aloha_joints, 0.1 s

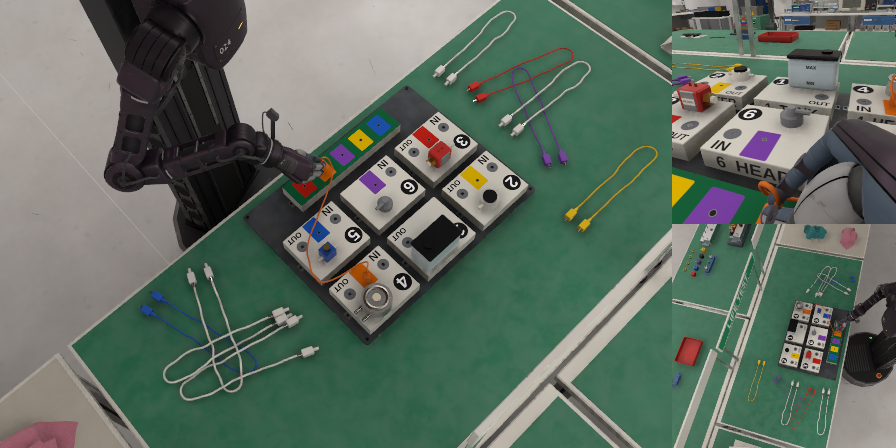R joints -21 29 -21 137 2 -51 74, 349 -72 81, 25 63 -74, 94 -34 3, 0, tips 13 32 103, 14 45 105, 5 36 59, -8 34 52, -18 33 48. Torso joints 737. Base. Camera 836 -773 1486, -24 37 -90, 89 46 -5
[-0.361, 0.513, -0.374, 2.383, 0.033, -0.896, 1.294, 0.00, 0.013, 0.032, 0.103, 0.014, 0.045, 0.105, 0.005, 0.036, 0.059, -0.008, 0.034, 0.052, -0.018, 0.033, 0.048, 0.737, 0.000, 0.000, 0.000]

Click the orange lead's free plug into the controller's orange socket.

[-0.367, 0.508, -0.378, 2.357, 0.027, -0.872, 1.292, 0.00, 0.015, 0.047, 0.097, 0.017, 0.030, 0.098, 0.005, 0.037, 0.057, -0.008, 0.034, 0.050, -0.017, 0.034, 0.046, 0.737, 0.000, 0.000, 0.000]
